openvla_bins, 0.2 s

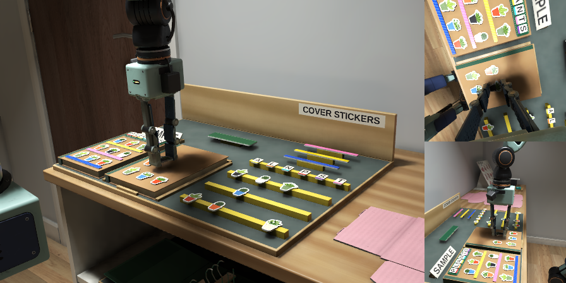R -99 21 983, 5 94 33, 66 -28 70, 32. Camera 400, -6 -94 -33

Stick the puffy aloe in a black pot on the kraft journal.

128 132 129 128 128 128 53
